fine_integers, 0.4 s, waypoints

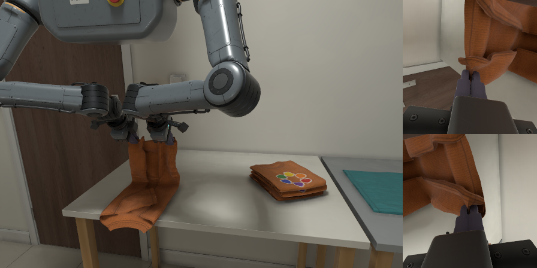R 177 -72 190, 72 0 -69, 69 0 72, 4. L 175 68 190, 72 0 -69, -69 0 -72, 6. Base. Camera -704 -383 467, 94 20 -26, 21 -98 -2
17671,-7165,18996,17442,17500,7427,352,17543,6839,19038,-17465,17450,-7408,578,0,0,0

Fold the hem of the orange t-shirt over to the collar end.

13551,-7013,18996,17710,17734,7128,0,13423,6991,19038,-17461,17422,-7446,446,-44,2,0
